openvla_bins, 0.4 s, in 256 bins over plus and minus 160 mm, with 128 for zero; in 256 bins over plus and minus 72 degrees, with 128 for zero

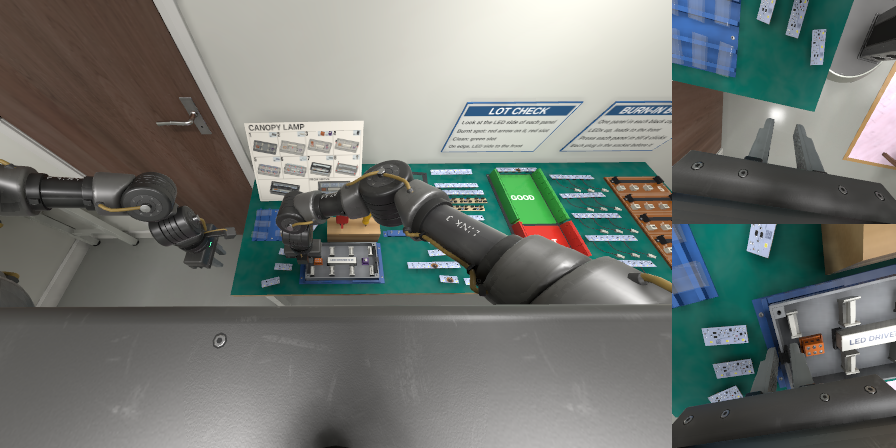R -102 124 786, 0 48 88, 100 -1 1, 18. L -350 103 674, 0 47 88, 1 88 -47, 28. Base. Camera 783, 0 -48 -88

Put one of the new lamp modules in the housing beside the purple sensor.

128 116 107 128 128 128 42 128 128 128 128 128 128 65 128 128 128
